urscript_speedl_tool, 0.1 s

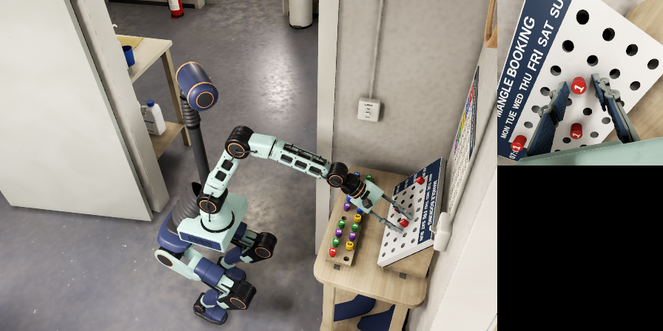R 411 1201 947, 76 57 -32, -65 58 -50, 45. Base. Camera 2115, -7 68 73, 100 10 0

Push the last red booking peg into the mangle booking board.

speedl(in_tool([0.000, 0.009, -0.073, -0.07, -0.10, 0.04]), a=5)
rq_move(172)
set_base([0.000, 0.000, 0.00])
